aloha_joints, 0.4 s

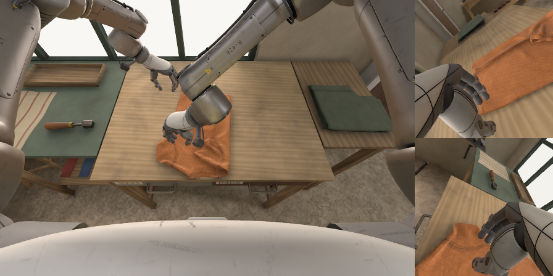R joints 107 24 -113 113 -137 25 -105, 431 96 915, 0 -1 -100, 34 94 -1, 35, tips 14 25 134, 25 76 135, 6 77 135, -12 77 132. L joints 99 32 -139 58 -165 -49 -103, 708 179 897, -1 0 -100, -5 100 0, 39, tips 14 -23 134, 25 -78 135, 6 -79 135, -12 -79 132. Torso joints 765. Base. Head 0 59. Camera 125 1 1447, 51 0 -86, 0 -100 0
[1.720, 0.565, -2.426, 1.015, -2.877, -0.854, -1.805, 0.38, 0.014, -0.023, 0.134, 0.025, -0.078, 0.135, 0.006, -0.079, 0.135, -0.012, -0.079, 0.132, 1.860, 0.420, -1.965, 1.966, -2.386, 0.434, -1.828, 0.34, 0.014, 0.025, 0.134, 0.025, 0.076, 0.135, 0.006, 0.077, 0.135, -0.012, 0.077, 0.132, 0.765, 0.000, 0.000, 0.000, 0.001, 1.028]

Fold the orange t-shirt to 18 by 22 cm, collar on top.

[1.645, 0.443, -2.414, 0.853, -2.876, -0.912, -1.827, 0.37, 0.014, -0.024, 0.134, 0.025, -0.078, 0.135, 0.006, -0.078, 0.135, -0.012, -0.079, 0.132, 1.891, 0.179, -2.037, 1.727, -2.357, 0.220, -1.902, 0.34, 0.014, 0.025, 0.134, 0.025, 0.076, 0.135, 0.006, 0.077, 0.135, -0.012, 0.077, 0.131, 0.765, 0.000, 0.000, 0.000, 0.001, 1.028]
